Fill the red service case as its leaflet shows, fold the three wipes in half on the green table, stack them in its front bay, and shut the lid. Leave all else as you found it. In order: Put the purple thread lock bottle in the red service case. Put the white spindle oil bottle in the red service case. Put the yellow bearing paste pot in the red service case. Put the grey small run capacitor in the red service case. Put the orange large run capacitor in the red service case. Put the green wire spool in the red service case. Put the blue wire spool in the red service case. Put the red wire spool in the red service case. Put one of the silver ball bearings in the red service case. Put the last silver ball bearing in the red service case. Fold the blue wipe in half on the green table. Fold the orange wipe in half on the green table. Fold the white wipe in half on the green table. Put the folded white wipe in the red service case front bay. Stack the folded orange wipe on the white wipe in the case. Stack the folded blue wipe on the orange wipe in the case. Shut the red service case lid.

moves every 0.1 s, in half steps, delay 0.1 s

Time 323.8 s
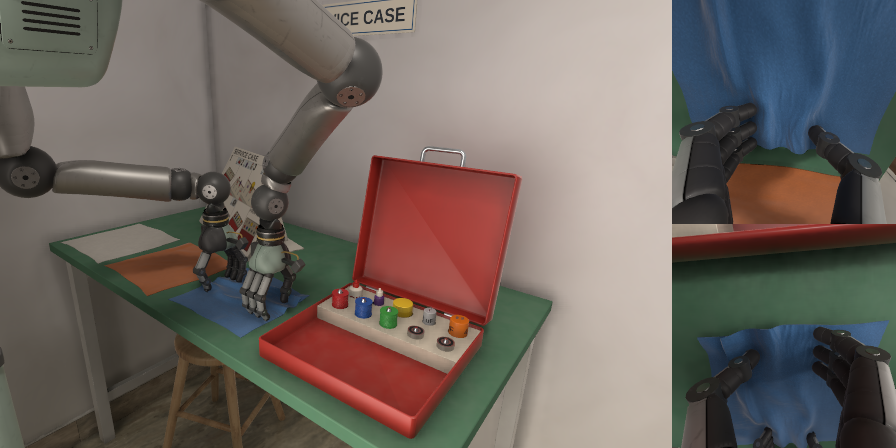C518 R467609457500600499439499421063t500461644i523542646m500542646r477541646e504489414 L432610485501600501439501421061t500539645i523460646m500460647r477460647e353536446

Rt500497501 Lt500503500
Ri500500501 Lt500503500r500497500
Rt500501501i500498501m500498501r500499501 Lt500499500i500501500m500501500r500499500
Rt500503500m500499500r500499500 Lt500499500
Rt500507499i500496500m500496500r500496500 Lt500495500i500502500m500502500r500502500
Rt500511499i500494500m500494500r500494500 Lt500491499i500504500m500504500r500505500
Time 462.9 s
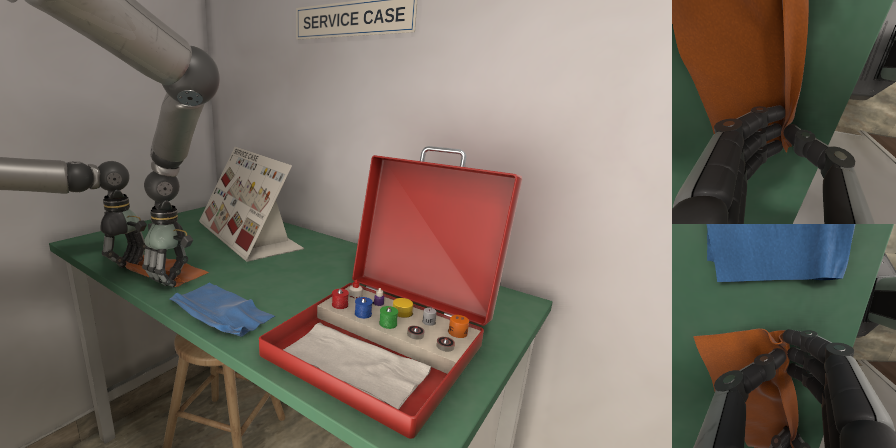C518 R399609486498600497447496415000t500493642i523508645m500511646r477509645e436491442 L362610510501600501447502415001t500509643i523492645m500490646r477493645e295537449

hold
Rt500503499r500498499 Lt500496499
hold
Li500501500
Lm500504499r500501500
Lt500496498
Li500501500
Lr500501500
R501498497
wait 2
Ri500499500m500495499
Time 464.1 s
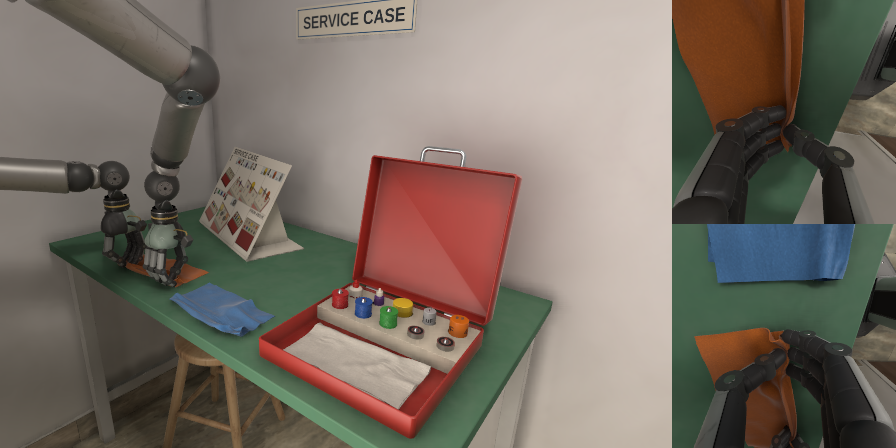C518 R399609486498600497447496415000t500493642i523507645m500511646r477507645e436491442 L362610510501600501447502415000t500508643i523493645m500490646r477494645e295537449

R501498497 L499496498
R502494499 L499494498
R500490500t500504499r500498500 L502492499
R500486500 L502488499
R501482502 L501482502
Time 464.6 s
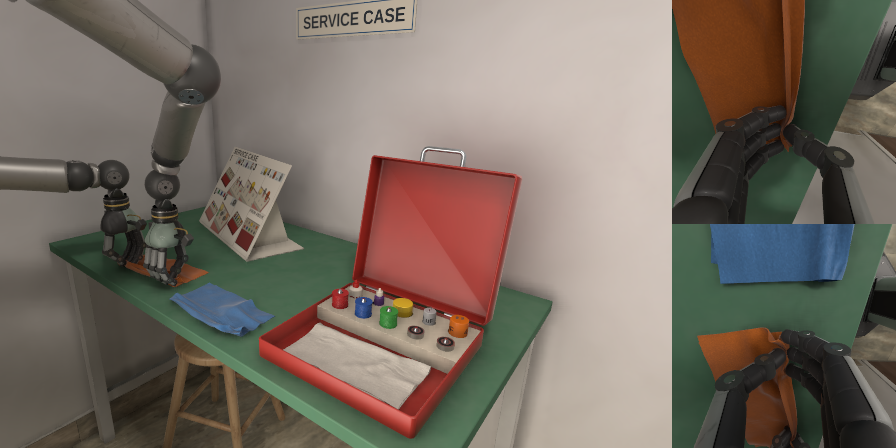C518 R399608486498600497447496415000t500493643i523506645m500510647r477507645e436491442 L362609510501600501447502415000t500508643i523493645m500490646r477494645e295537449

R502476503i500499499m500495498 L502476503502500499500
R502470503t500504498r500499500 L503470505
R503466505m500494498 L502466503502500499500
R505464504i500499500 L503464505503500498500
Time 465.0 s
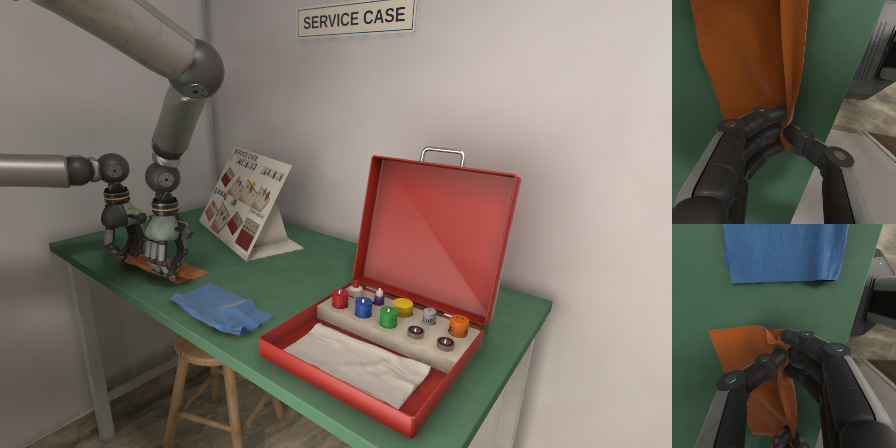C518 R400603487498600497447496415000t500493643i523505645m500511647r477506645e439487443 L363603511501600502447503415000t500508643i523493645m500490646r477494645e295537449

R505462504r500499500 L503462505
R503460505 L503460505502500499500
R504460507 L503460505503500498500
R504462507 L503462505
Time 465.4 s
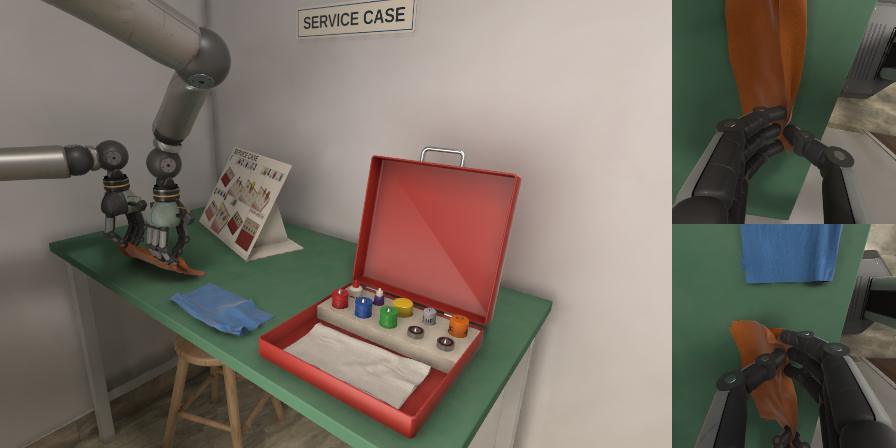C518 R401595489498600497447497415000t500494643i523505645m500511647r477505645e441483443 L364596513502600504447504415000t500508643i523493645m500490646r477494645e296537448

R503462505 L503462505502500499500
R503462505t500505498 L504460507503500498500
R503460505 L504460507
R503460505e505472508 L503462505502500499500
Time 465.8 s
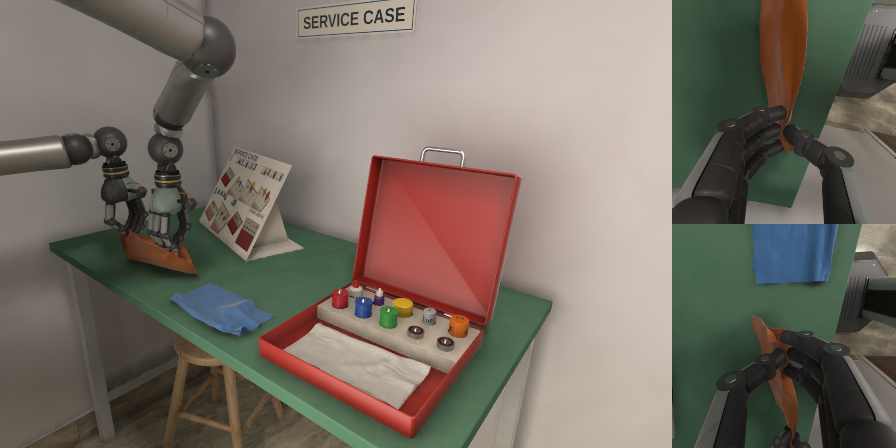C518 R402586491498600497447497415000t500494643i523505645m500511647r477505645e444477443 L365587515504600506447508416000t500508643i523493645m500490646r477494645e297537448

R505462504 L505462504503500498500
R506464501 L504464500
R507466496 L506466494502500499500
R510474482500498500500 L509474480502498499500
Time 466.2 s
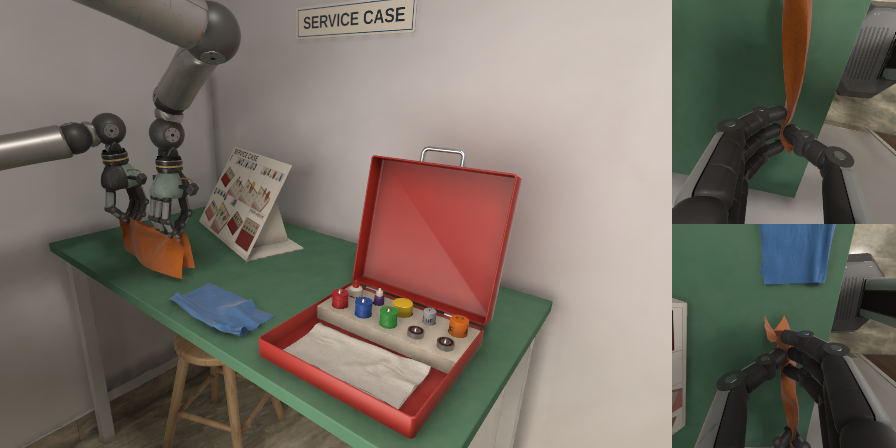C518 R403579491498600497447497415000t500494643i523505645m500511647r477505645e446473444 L366579515505600508447509416000t500508643i523493645m500490646r477494645e298537449

R512480471 L510480467502496499500
R516486461500496500500 L511486457502496499500
R517488456 L512490452
R518490455500496500500 L514490448502498499500
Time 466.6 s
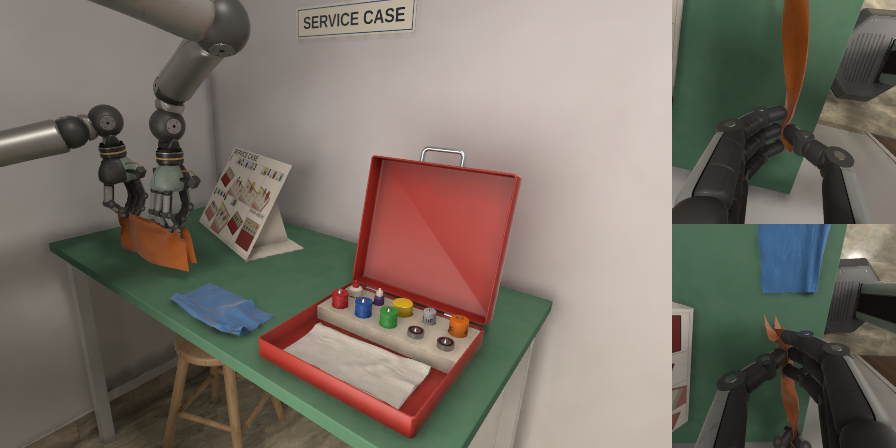C518 R406574486498600497448497414000t500494643i523505645m500511647r477505645e451470440 L368575509506599509449511415000t500508643i523493645m500490646r477494645e296537447

R517490456500496500500 L515490450502496499500
R517490456499496498500 L513490451500496500500
R517490456499496498500 L512490449500496500500
R518490455500496500500 L512490449500496500500
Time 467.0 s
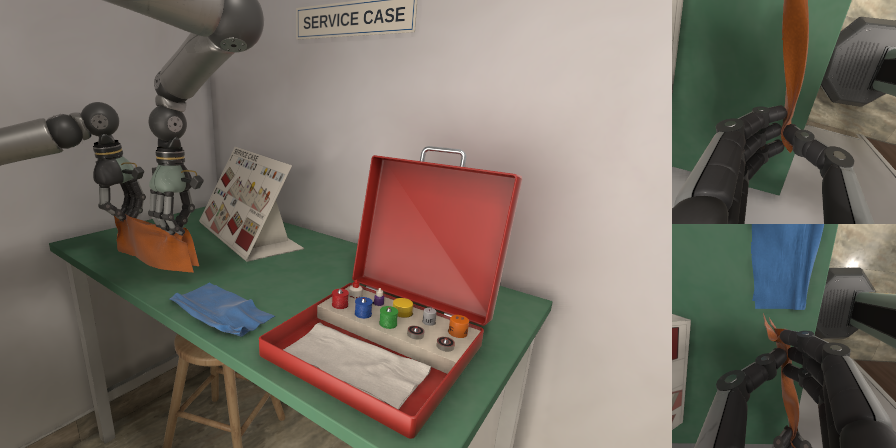C518 R411572475499600497451497413000t500494643i523505645m500511647r477505645e459468431 L372573497506599510451512414000t500508643i523493645m500490646r477494645e292537447

R517490456 L512490449502496499500
R515490457500496500500 L512490452
R513490461 L510490460500498500500
R510492472 L508492468
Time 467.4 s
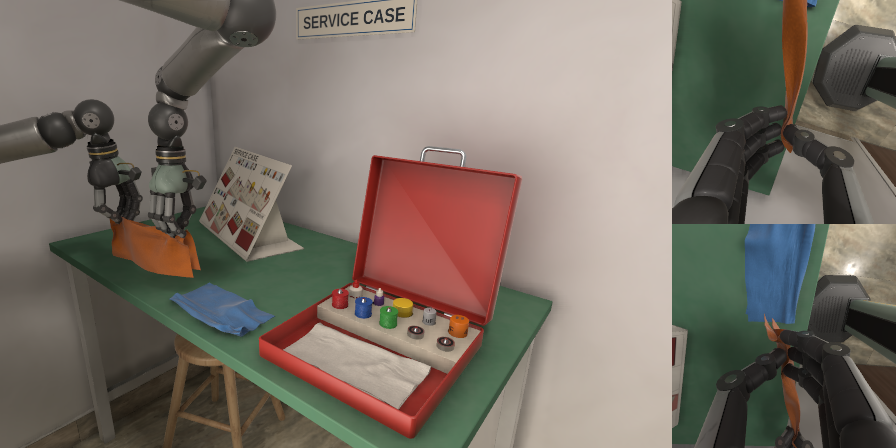C518 R414570466499600497454497411000t500494643i523505645m500511647r477505645e465467424 L375571487506599512453513412000t500508643i523493645m500490646r477494645e290537448

R507496481502498499500 L504496481499498498500
L501498490
hold
R497498499
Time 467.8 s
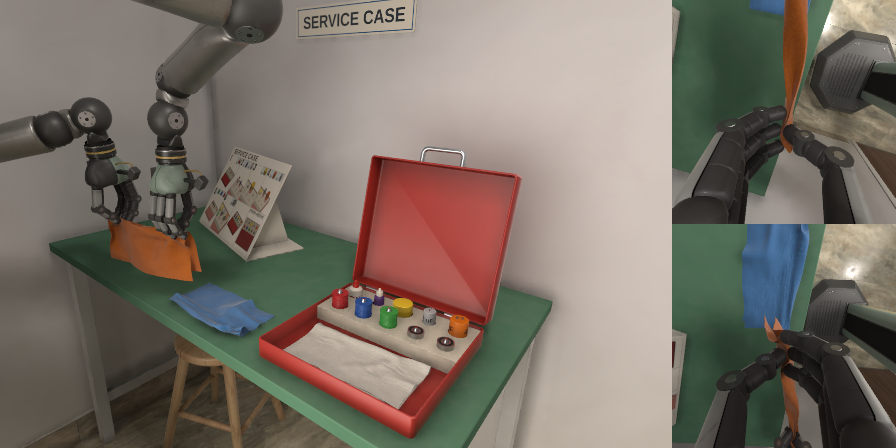C518 R416570463499600498455498411000t500494643i523505645m500511647r477505645e466467421 L376570483506599511455513412000t500508643i523493645m500490646r477494645e290537448

hold
hold
hold
hold
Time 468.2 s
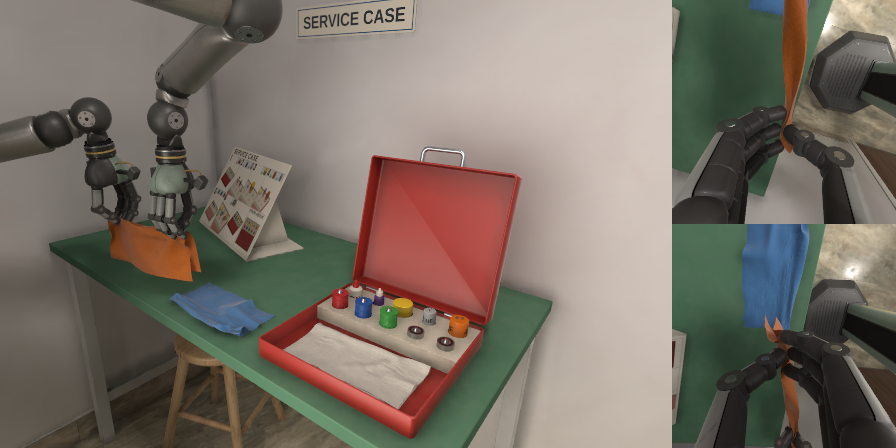C518 R416570463499600498455498411000t500494643i523505645m500511647r477505645e466466421 L376570483506599511455513412000t500508643i523493645m500490646r477494645e290537448

hold
hold
hold
hold
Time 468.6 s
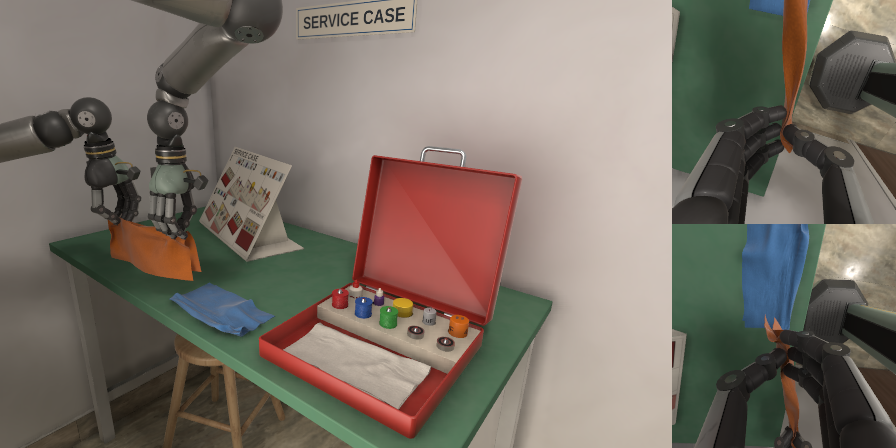C518 R416570463499600498455498411000t500494643i523505645m500511647r477505645e466466421 L376570483506599511455513412000t500508643i523493645m500490646r477494645e290537448

hold
hold
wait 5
B500499500
B499495499
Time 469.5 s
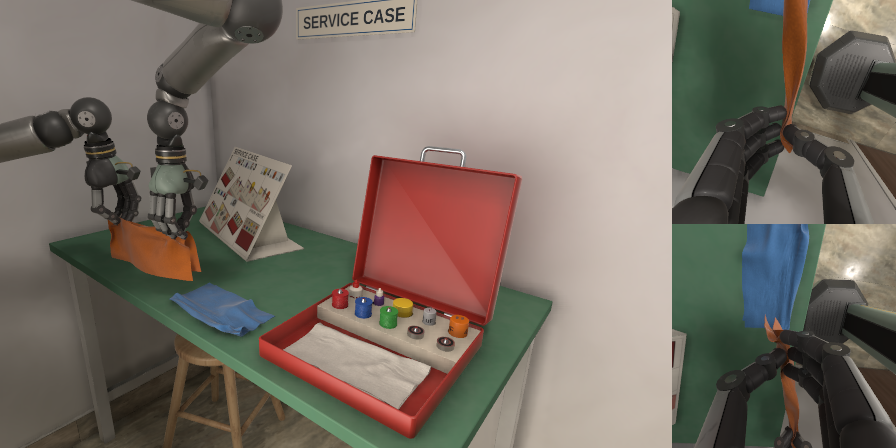C518 R416570463499600498455498411000t500494643i523505645m500511647r477505645e466467421 L376570483506599511455513412000t500508643i523493645m500490646r477494645e290537448

B498487497
B498479495
B497471494
B495463492
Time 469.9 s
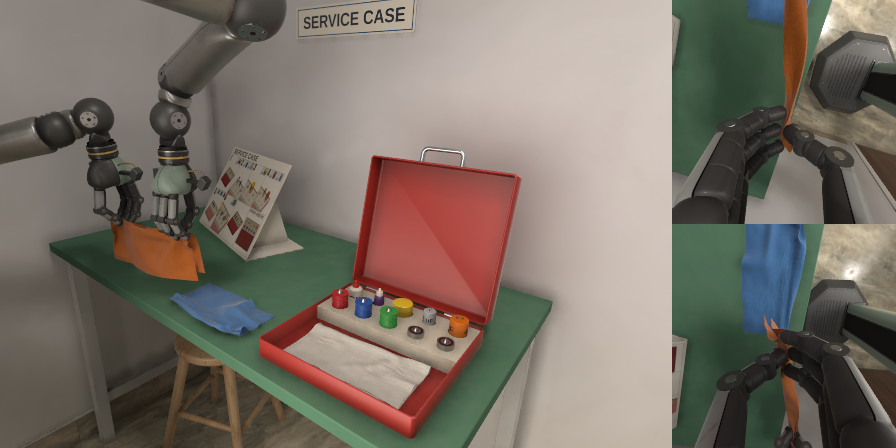C518 R421569458499600498454498411000t500494643i523505645m500511647r477505645e473466414 L381570479507599511454513412000t500508643i523493645m500490646r477494645e297537443

L504498495 B494456490
B494450489
B493445488
B493441487
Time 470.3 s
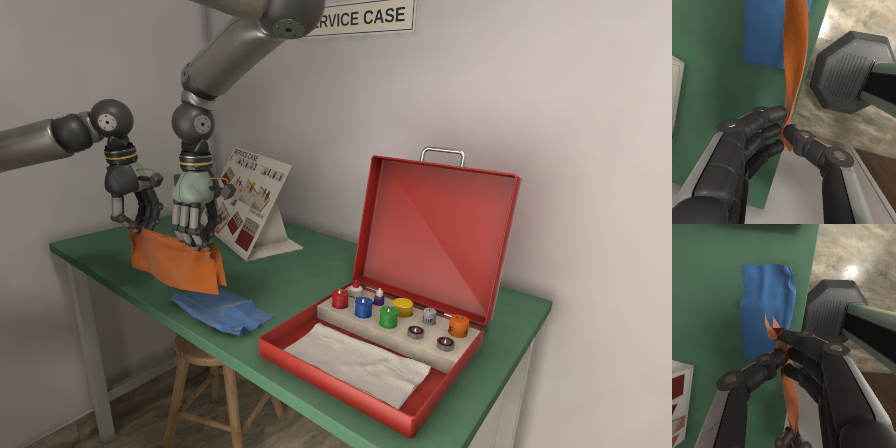C518 R436570444499600498451498413000t500494643i523505645m500511647r477505645e485466401 L397570466507599511451513414000t500508643i523493645m500490646r477494645e310537433

B492439487
B492436486
B492435486
B492435485
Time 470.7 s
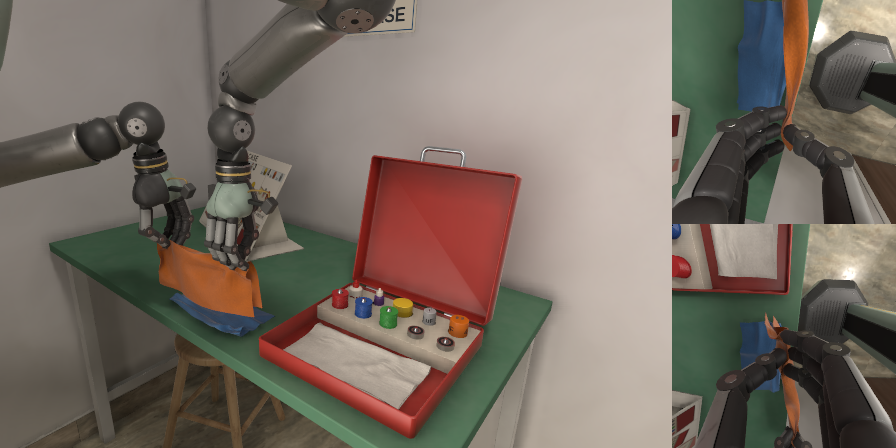C518 R459570422499600498448498415000t500494643i523505645m500511647r477505645e506466376 L421570445507599511448513416000t500508643i523493645m500490646r477494645e332537416

B491436486
B492439486
B492441487
B493445488
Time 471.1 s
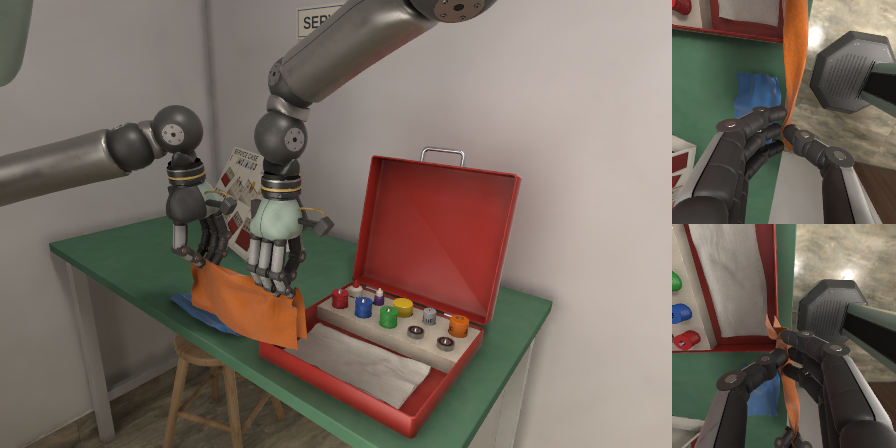C518 R482570397499600498444498417000t500494643i523505645m500511647r477505645e527466350 L445570422508599510444513418000t500508643i523493645m500490646r477494645e354537398

B494449489
B495457490
B495463492
B496470494
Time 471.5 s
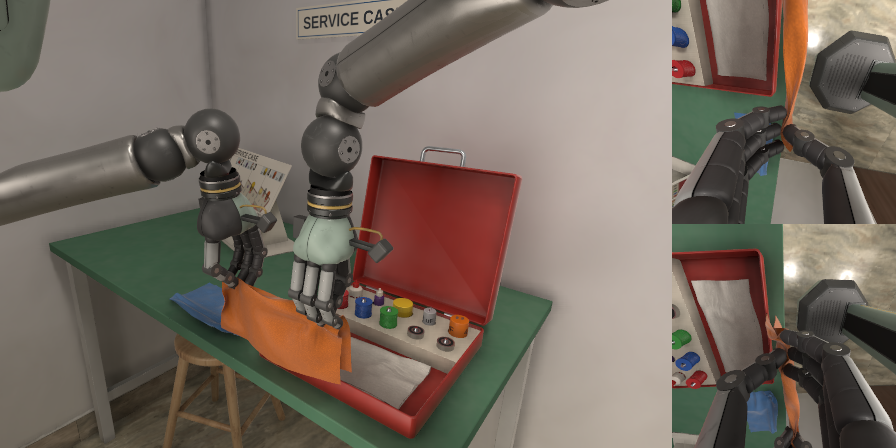C518 R501570375499600499441498419000t500494643i523505645m500511647r477505645e545467325 L465570402508599510441513420000t500508643i523493645m500490646r477494645e375537379

B497479495
B498487496
B500495499
hold
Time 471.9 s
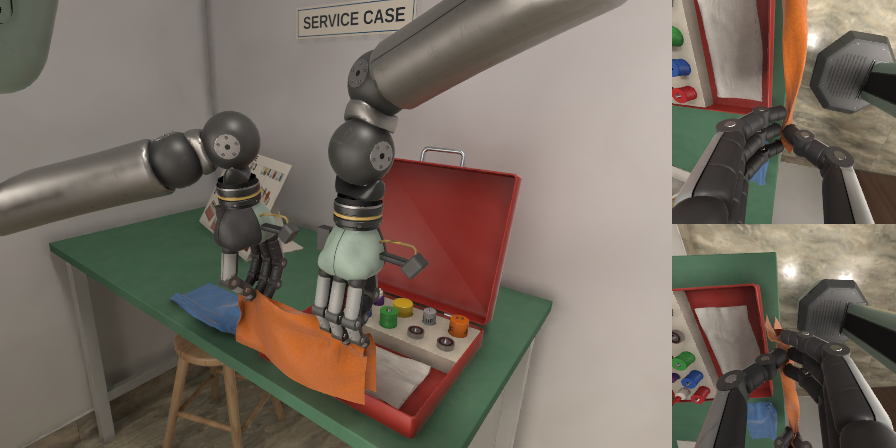C518 R507570368499600499440498420000t500494643i523505645m500511647r477505645e549467319 L471570395508599510440513421000t500508643i523493645m500490646r477494645e379537375

hold
hold
hold
hold
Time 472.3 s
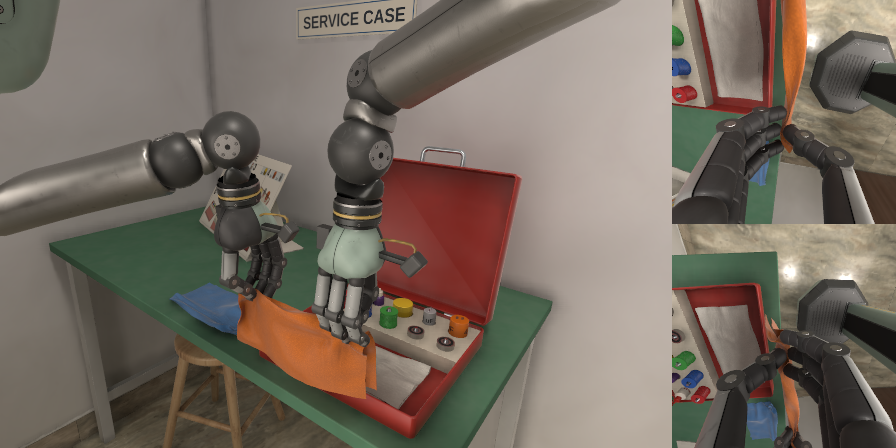C518 R506570369499600498440498420000t500494643i523505645m500511647r477505645e549467319 L470570396508599510440513421000t500508643i523493645m500490646r477494645e379537375

hold
hold
hold
hold
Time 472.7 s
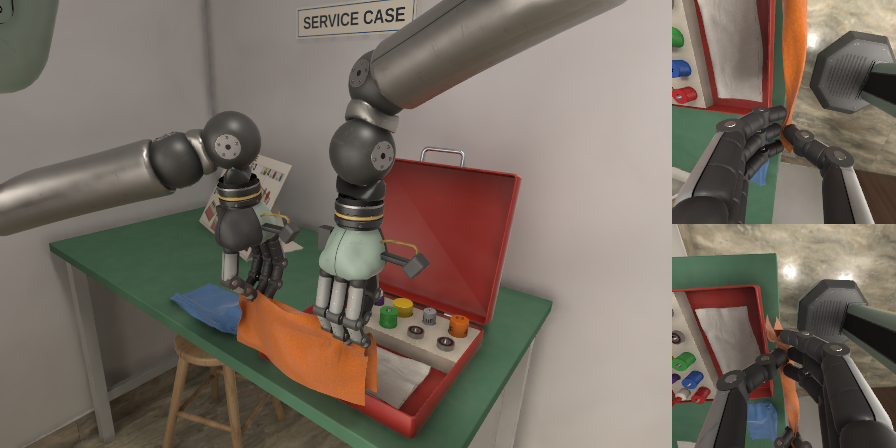C518 R507570368499600498440498420000t500494643i523505645m500511647r477505645e549466319 L471570395508599510440513421000t500508643i523493645m500490646r477494645e379537375

hold
hold
hold
hold
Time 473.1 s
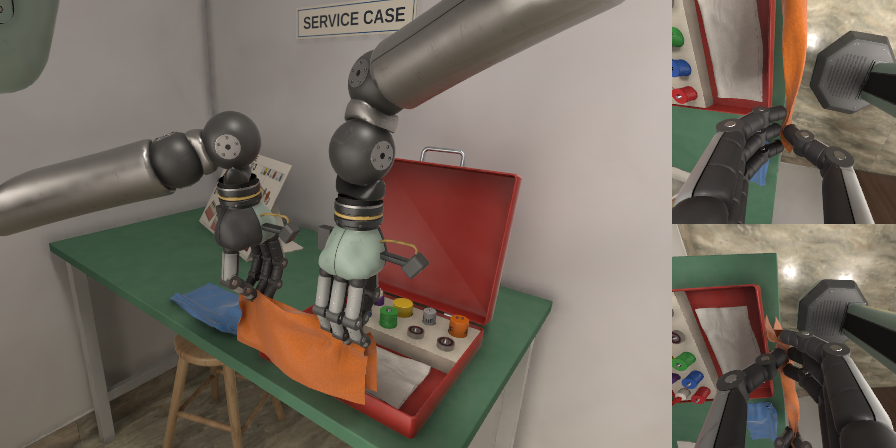C518 R506570368499600498440498420000t500494643i523505645m500511647r477505645e549467319 L471570395508599510440513421000t500508643i523493645m500490646r477494645e379537375

hold
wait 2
R497502497 L497502497
R497506494 L497506494
R496510490 L496512493499500501500
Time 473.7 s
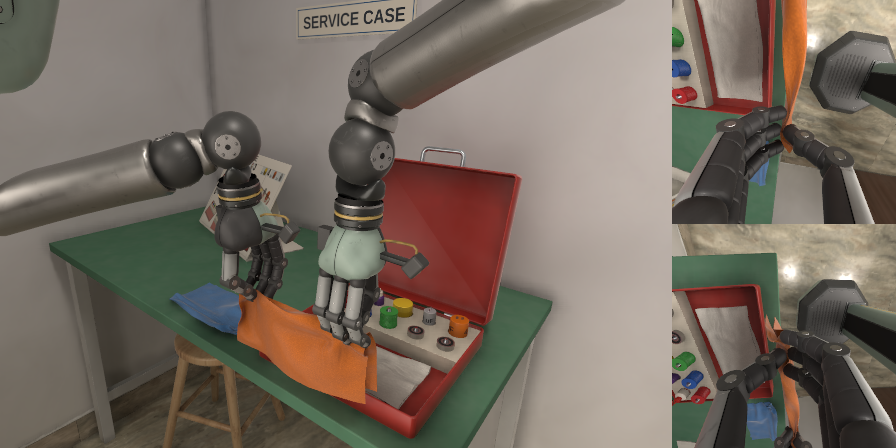C518 R506570368499600498440498420000t500494643i523505645m500511647r477505645e549467319 L471571395508599510440513421000t500508643i523493645m500490646r477494645e379537375

R495514488 L496516490
R496520487500502500500 L498520489499500501500
R498524489 L498524491499502501500
R500528494 L500528494497502503500
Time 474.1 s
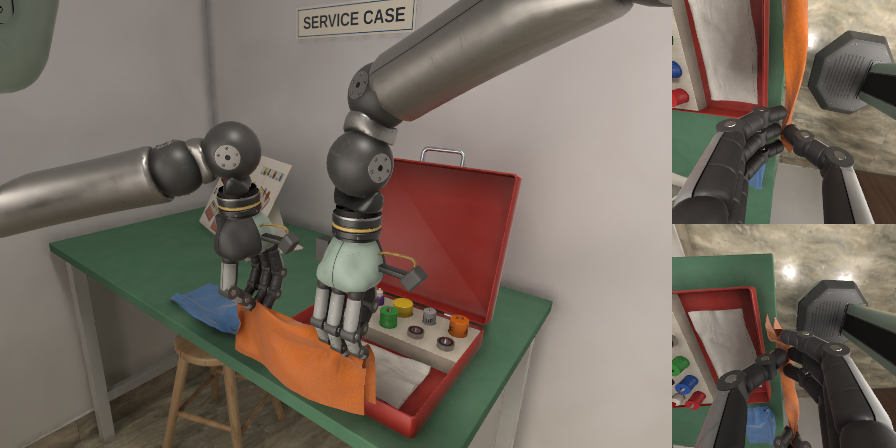C518 R506574366499600498439498420000t500494643i523505645m500511647r477505645e549470317 L470575393507599509440511421000t500508643i523493645m500490646r477494645e378537375

R504530499 L501530499497500503500
R507530502 L506528503497500503500
R508530503 L508528506496500501500
R510526510 L511526512496500501500
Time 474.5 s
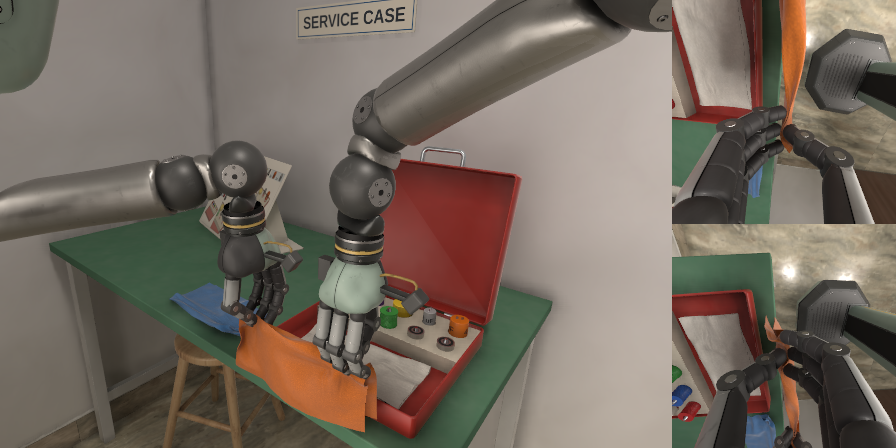C518 R507580366498600498439498420000t500494643i523505645m500511647r477505645e548473317 L471580393505600507439508421000t500508643i523493645m500490646r477494645e380537374

R511522515 L511524517
R513518518 L513520520499500501500
R515516522 L513518520499500501500
R516516523 L515516522499500501500
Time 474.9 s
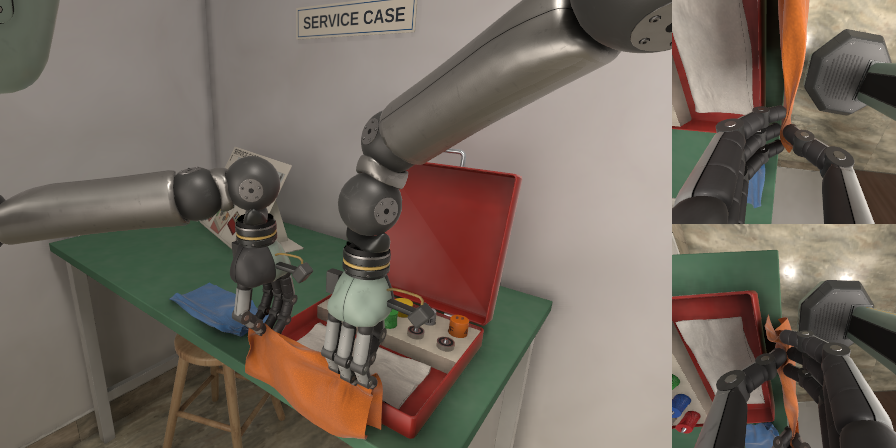C518 R510586369498600498439497420000t500494643i523505645m500511647r477505645e547475319 L474586396504600504439506421000t500508643i523493645m500490646r477494645e384537373

R515518522 L515516522499500501500
R513518520 L515516522499500501500
R516516520 L515516522
R516514520 L515516522
